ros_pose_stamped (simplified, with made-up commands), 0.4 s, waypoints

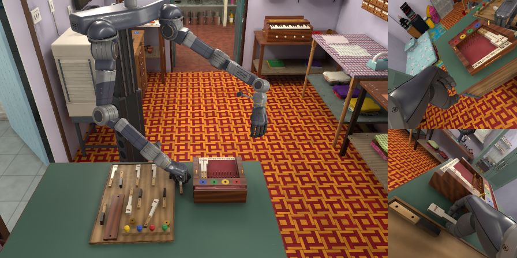R 503 -180 841, 5 5 -100, 69 72 7, 16, tips 15 31 124, 23 63 125, 7 63 125, -10 41 66, -21 39 60. L 647 198 991, -13 5 -99, -64 76 12, 20, tips 15 -29 124, 21 -64 125, 4 -64 126, -12 -65 122, -28 -67 109. Base. Camera 1282 -954 1890, -55 62 -56, 75 67 0
right_pose: {position: {x: 0.5034, y: -0.1796, z: 0.8408}, orientation: {x: 0.375, y: 0.926, z: 0.032, w: 0.012}}
right_gripper: {position: 0.0161}
right_thumb: {thumb_x: 0.0152, thumb_y: 0.0315, thumb_z: 0.1240}
right_index: {index_x: 0.0234, index_y: 0.0625, index_z: 0.1252}
right_middle: {middle_x: 0.0065, middle_y: 0.0627, middle_z: 0.1251}
right_ring: {ring_x: -0.0096, ring_y: 0.0406, ring_z: 0.0660}
right_little: {little_x: -0.0212, little_y: 0.0391, little_z: 0.0596}
left_pose: {position: {x: 0.6466, y: 0.1982, z: 0.9905}, orientation: {x: 0.343, y: -0.937, z: -0.045, w: 0.055}}
left_gripper: {position: 0.0201}
left_thumb: {thumb_x: 0.0148, thumb_y: -0.0291, thumb_z: 0.1244}
left_index: {index_x: 0.0209, index_y: -0.0641, index_z: 0.1250}
left_middle: {middle_x: 0.0041, middle_y: -0.0643, middle_z: 0.1255}
left_ring: {ring_x: -0.0124, ring_y: -0.0649, ring_z: 0.1217}
left_little: {little_x: -0.0276, little_y: -0.0673, little_z: 0.1094}
base: {forward: 0.0000, left: 0.0000, turn_left: 0.000}

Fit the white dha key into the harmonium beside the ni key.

right_pose: {position: {x: 0.5034, y: -0.1793, z: 0.8403}, orientation: {x: 0.375, y: 0.927, z: 0.032, w: 0.012}}
right_gripper: {position: 0.0067}
right_thumb: {thumb_x: 0.0152, thumb_y: 0.0355, thumb_z: 0.1240}
right_index: {index_x: 0.0234, index_y: 0.0568, index_z: 0.1253}
right_middle: {middle_x: 0.0065, middle_y: 0.0567, middle_z: 0.1252}
right_ring: {ring_x: -0.0097, ring_y: 0.0407, ring_z: 0.0655}
right_little: {little_x: -0.0209, little_y: 0.0396, little_z: 0.0600}
left_pose: {position: {x: 0.6465, y: 0.1980, z: 0.9906}, orientation: {x: 0.343, y: -0.937, z: -0.044, w: 0.055}}
left_gripper: {position: 0.0197}
left_thumb: {thumb_x: 0.0146, thumb_y: -0.0297, thumb_z: 0.1248}
left_index: {index_x: 0.0209, index_y: -0.0643, index_z: 0.1251}
left_middle: {middle_x: 0.0042, middle_y: -0.0650, middle_z: 0.1249}
left_little: {little_x: -0.0276, little_y: -0.0674, little_z: 0.1094}
base: {forward: 0.0000, left: 0.0002, turn_left: 0.000}
